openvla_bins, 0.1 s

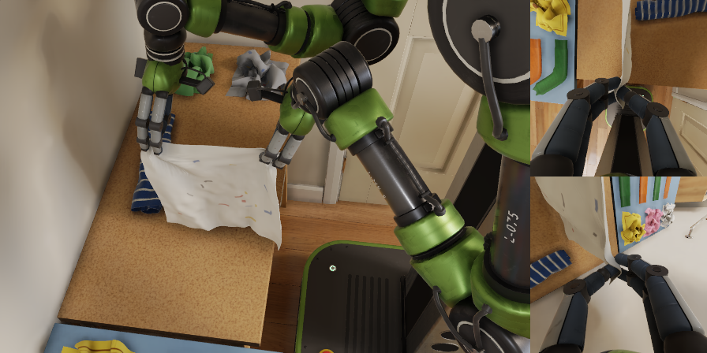R -187 -56 852, -21 94 25, -13 23 -97, 0, tips 0 -7 145, 12 4 148, -12 1 147. L 12 -36 833, -36 59 72, 15 -73 67, 0, tips 0 3 146, 12 -5 147, -12 -5 148. Base. Camera 1697, -3 -57 -82

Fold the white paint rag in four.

128 134 131 127 130 129 0 128 128 128 128 128 128 128 128 128 129 134 132 127 128 128 1 128 128 128 128 128 128 128 128 128 128 128 128
